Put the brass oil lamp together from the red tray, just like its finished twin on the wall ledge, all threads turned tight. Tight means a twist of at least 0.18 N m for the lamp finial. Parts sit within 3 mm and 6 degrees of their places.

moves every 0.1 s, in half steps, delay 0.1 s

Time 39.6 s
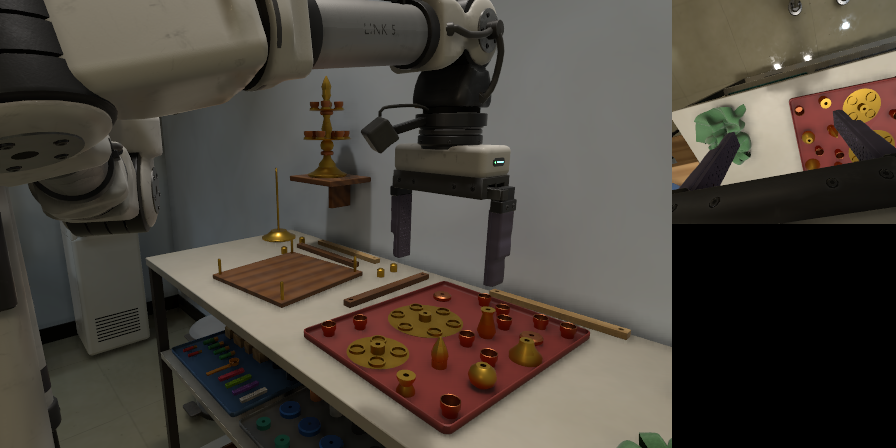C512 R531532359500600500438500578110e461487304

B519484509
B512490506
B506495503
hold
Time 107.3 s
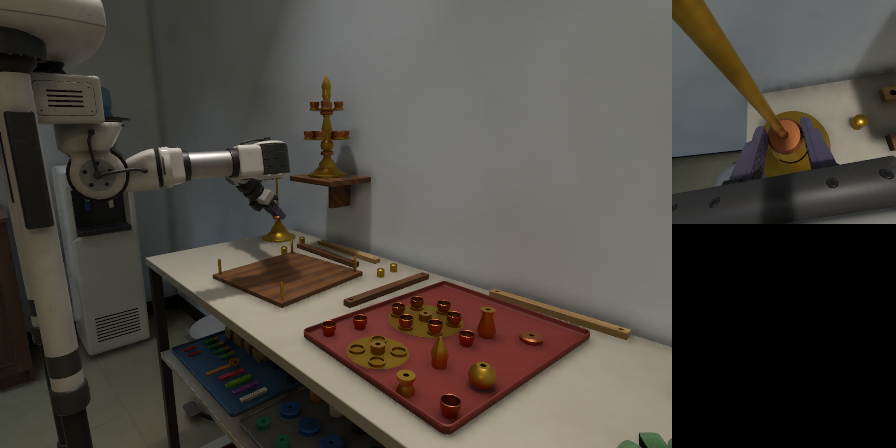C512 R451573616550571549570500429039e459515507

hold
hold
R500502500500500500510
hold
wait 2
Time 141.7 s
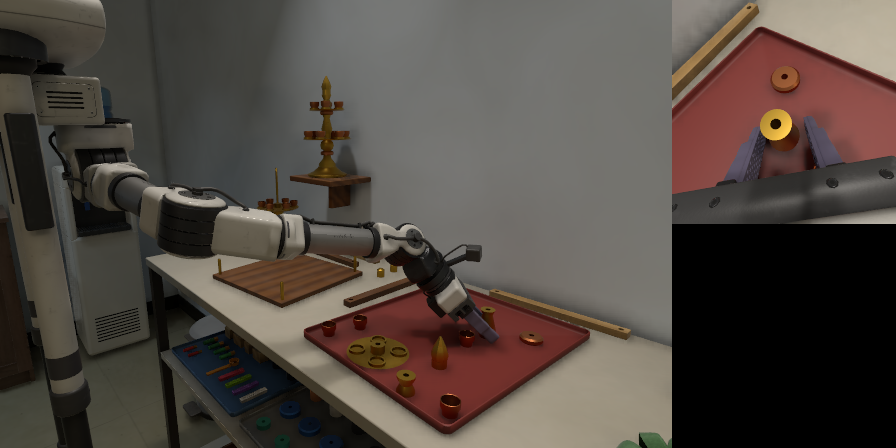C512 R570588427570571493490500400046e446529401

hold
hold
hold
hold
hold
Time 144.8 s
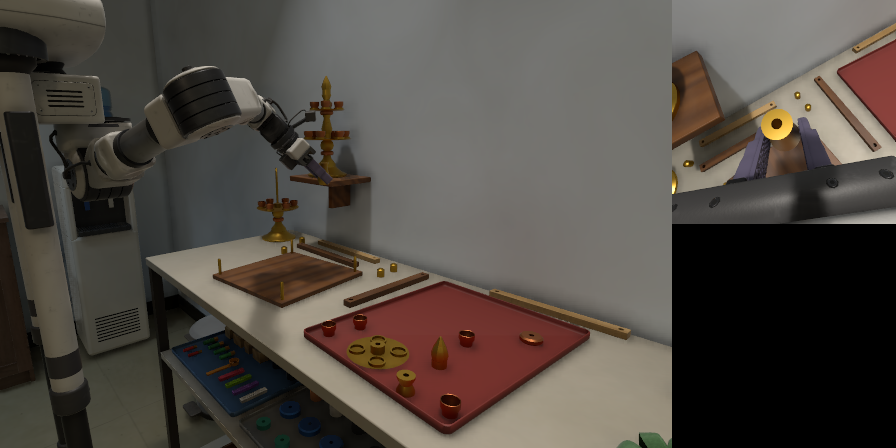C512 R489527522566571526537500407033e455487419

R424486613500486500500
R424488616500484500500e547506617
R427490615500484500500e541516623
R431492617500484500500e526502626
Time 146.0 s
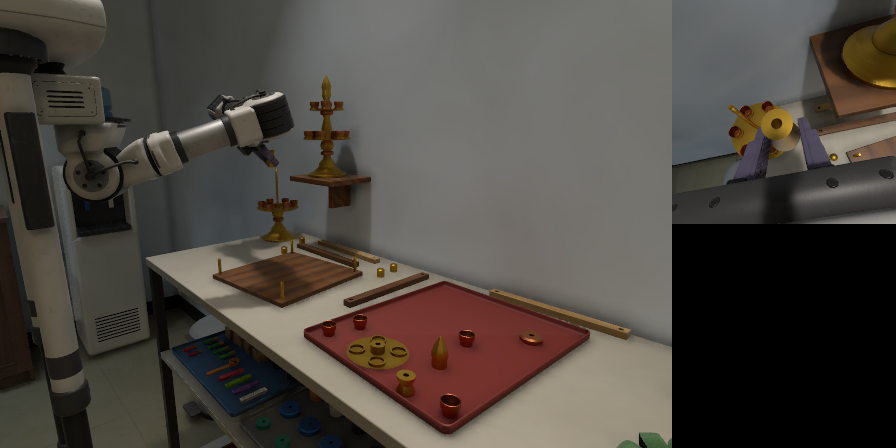C512 R447523597554571545565499424033e460489496

R465500579503490499500
R478500552503492499500
R491498525
R498498508
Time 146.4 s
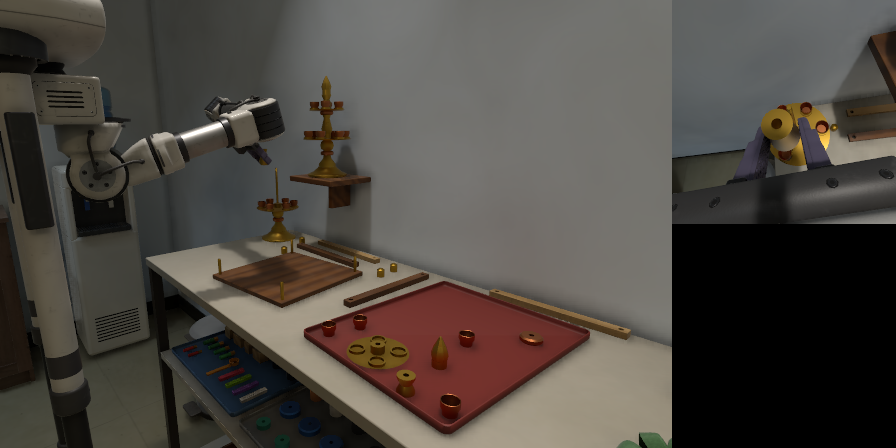C512 R441523612550571549570500428033e455490506

hold
hold
R518500505
R534500512
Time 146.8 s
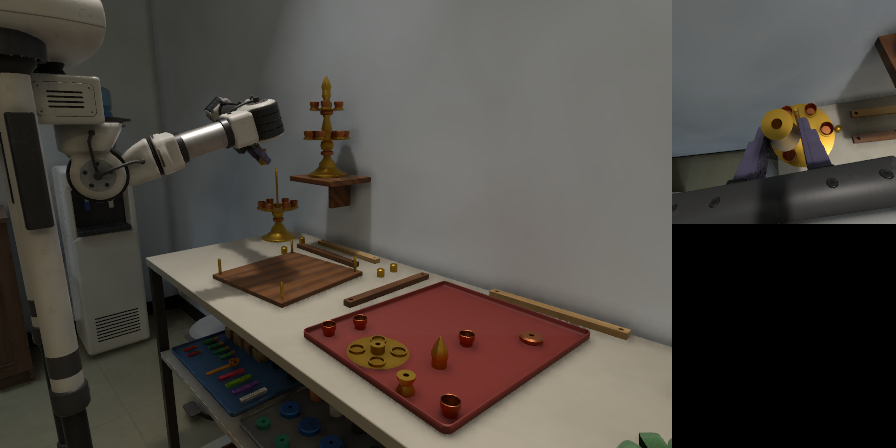C512 R442523613550571550570500429033e456491506

R546502516e504500493
R546504516
R531510510
R513518505
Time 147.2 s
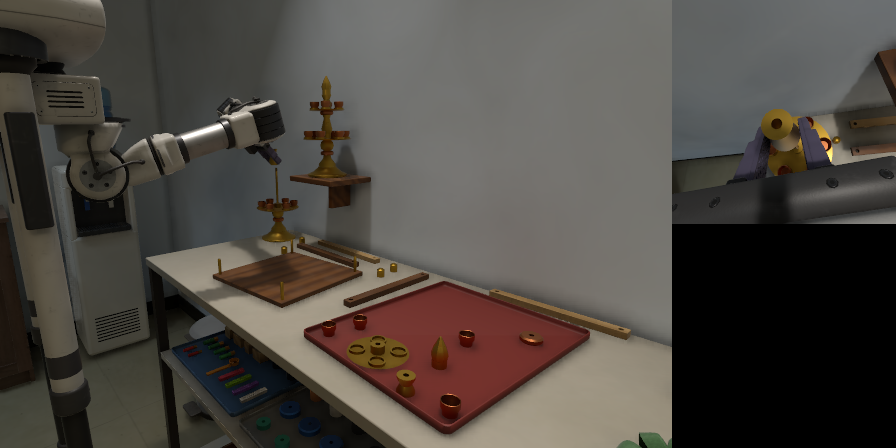C512 R450525616550571550570500428033e456492505

R503520502
R500518500
hold
hold
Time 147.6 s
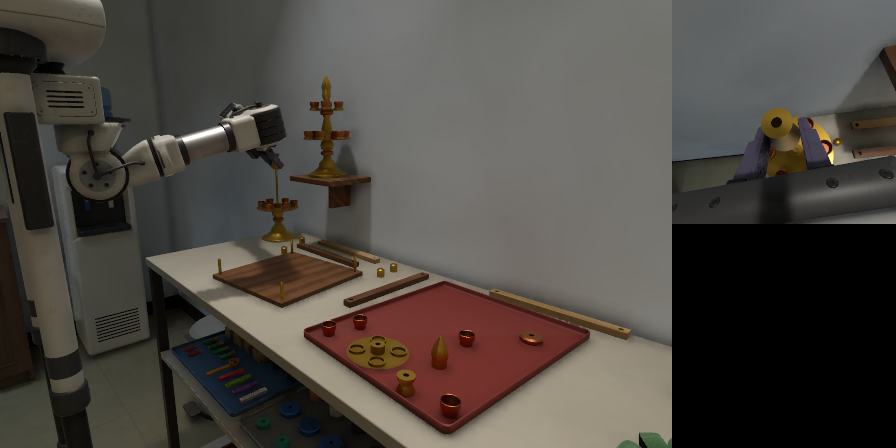C512 R451528616550571550570500428033e457494505

hold
hold
R500500500
hold
R500502500
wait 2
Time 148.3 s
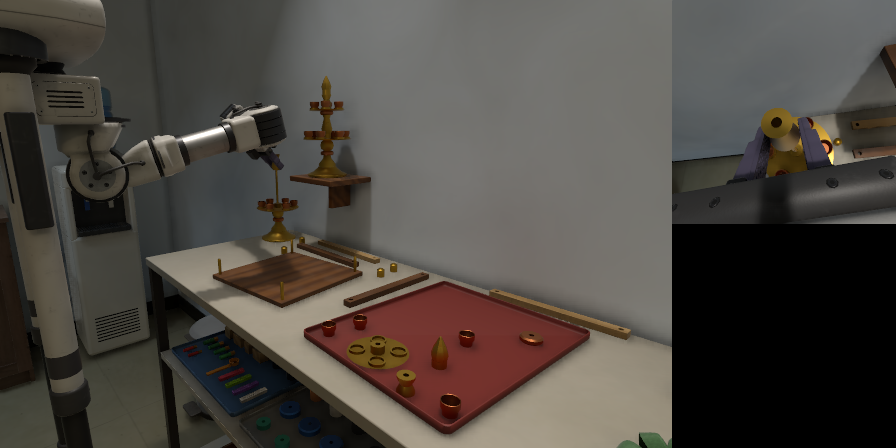C512 R451528616550571550570500428033e457494505

hold
R497522501
R497550501
R498582499
R500600500e509542500
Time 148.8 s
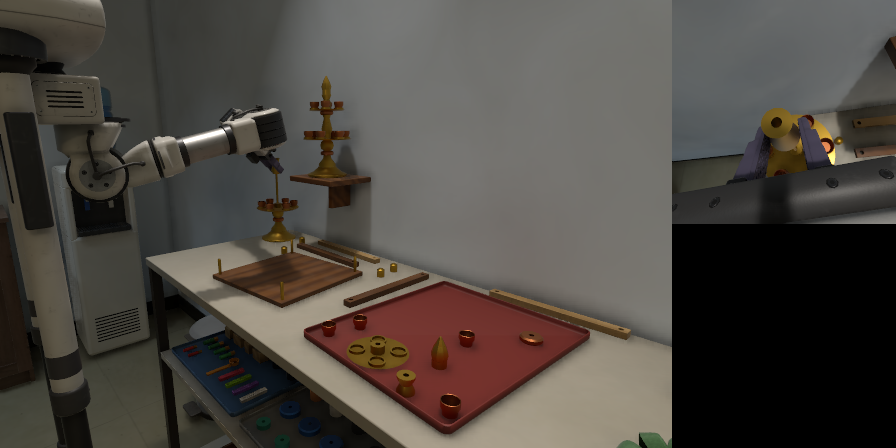C512 R450535616551571550570500428033e458499505

R500600500
R498584499
R498558499
R500534500
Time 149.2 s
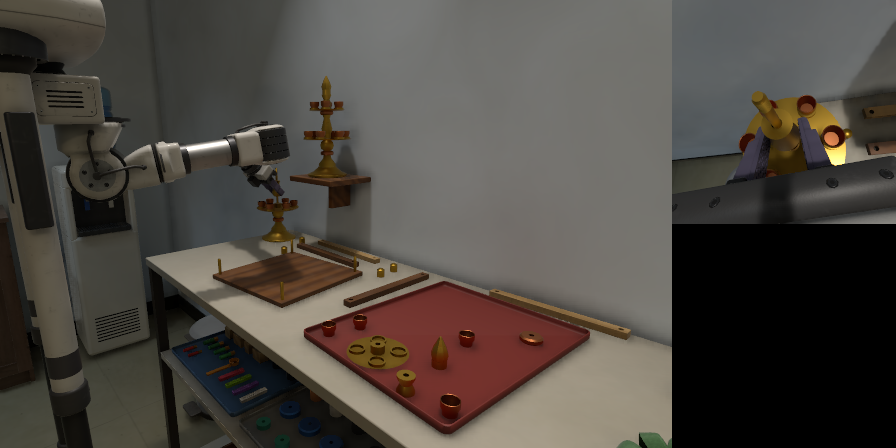C512 R450555616550571550570500428033e459507506

R500514500
hold
hold
R500502500500500500510
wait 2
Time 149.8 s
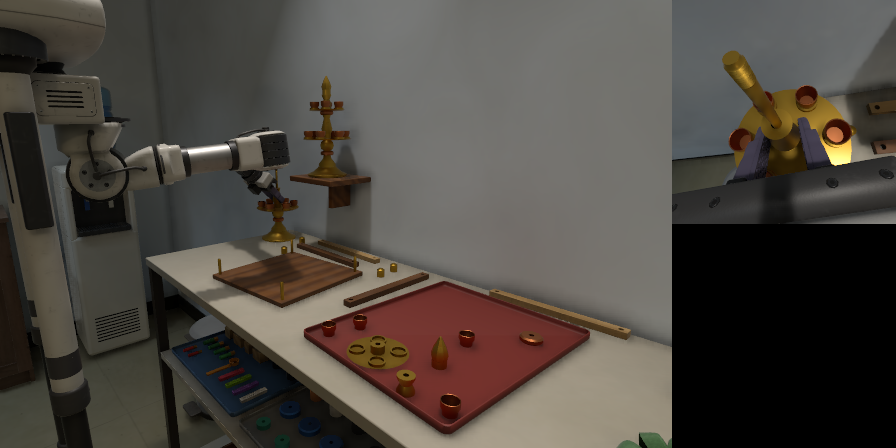C512 R450557616551570550570500429033e459508506

hold
hold
hold
R494490494
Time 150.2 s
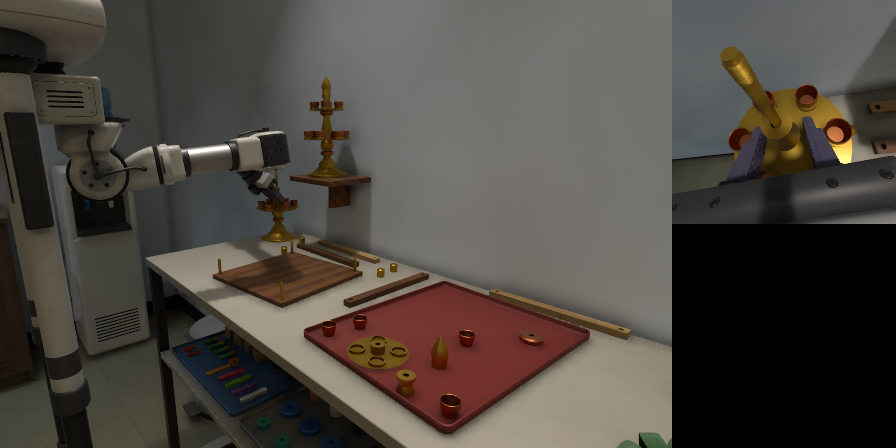C512 R450558616551570550570500429043e459508506

R481472480
R471454461
R466440442500502500500
R485446421499506502500
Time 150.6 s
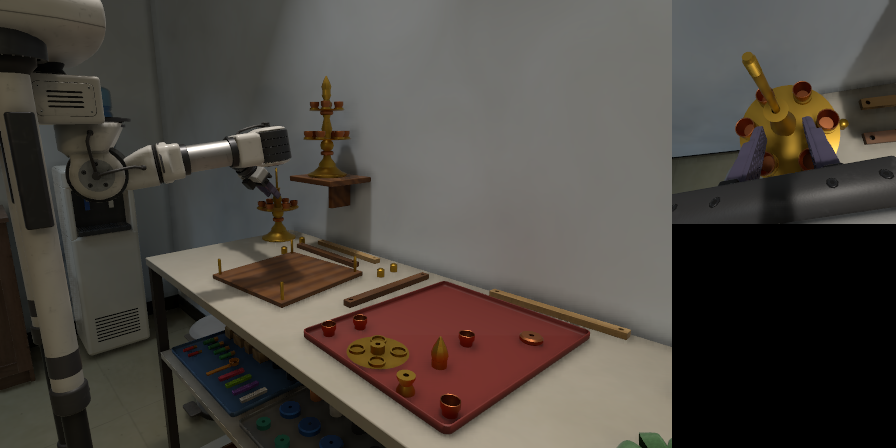C512 R445549608551570550570500428043e461503502

R516468401497512501500e526468428
R547490386498516499500e531478407
R561500381500516500500e531488391
R568504378500518500500
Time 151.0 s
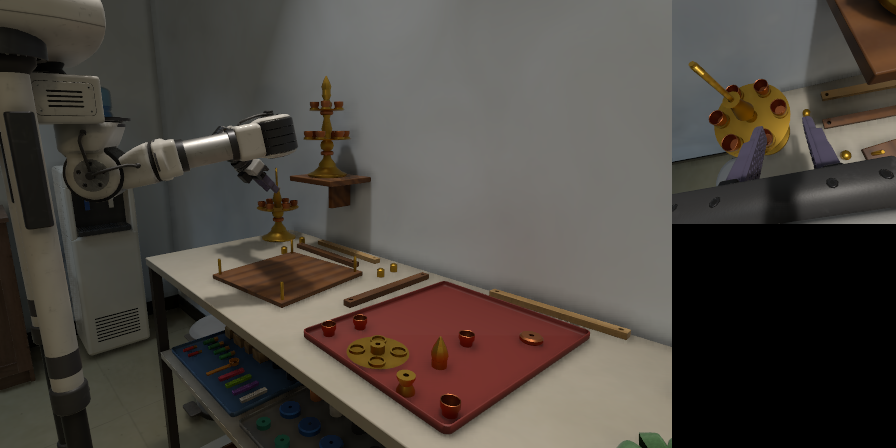C512 R452545586555570545563500422043e467499484

R569504376498518499500
R570504378497518501500
R573504380499518502500
R575504381500520500503
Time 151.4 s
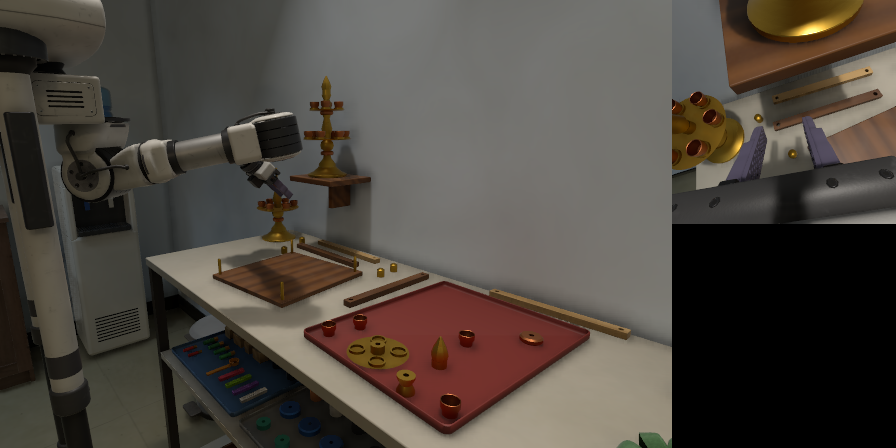C512 R466545560560571537552500415043e469499458

R577504382500518500500e482500371
R580502384500518500500
R582500385498518499500
R582500390498518499504
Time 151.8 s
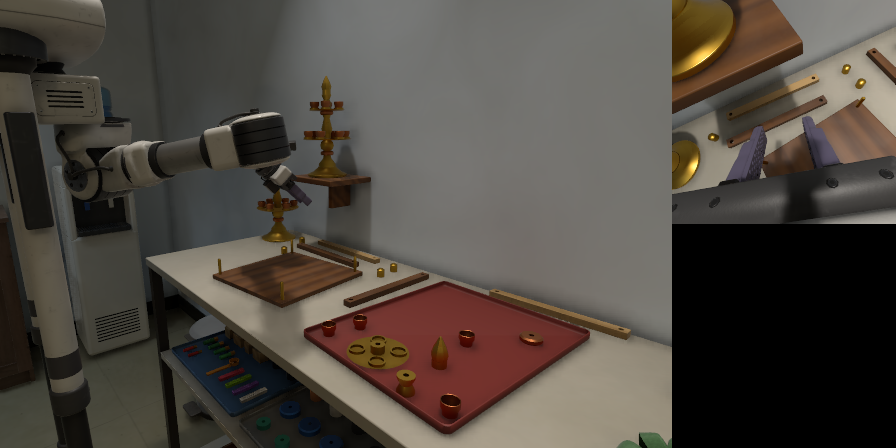C512 R482546536565571529541500409043e464500432

R585502392500518500500
R588502391500518500500
R587500393500518500500e451502420
R587500393500518500500
